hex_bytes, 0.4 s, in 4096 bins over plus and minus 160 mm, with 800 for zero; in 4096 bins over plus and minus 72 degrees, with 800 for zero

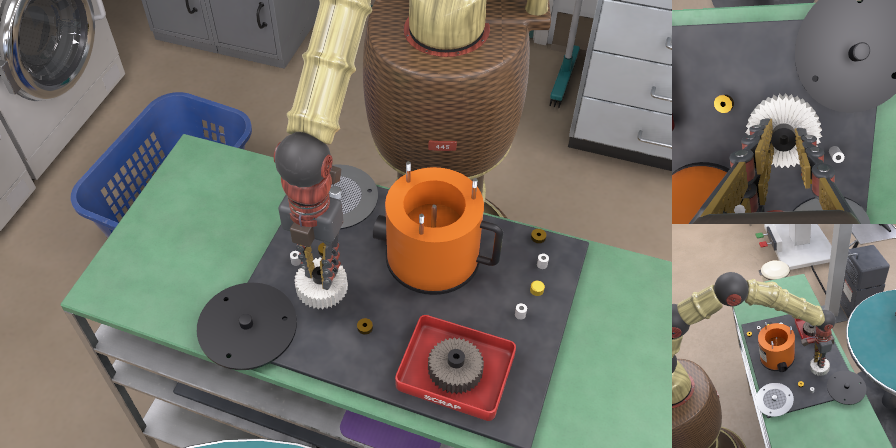R -109 1156 834, 0 100 -1, -92 0 38, 25. Base. Camera 2124, -5 78 63, 100 7 0

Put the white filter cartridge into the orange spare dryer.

79779D2E0800800800E4F800800800
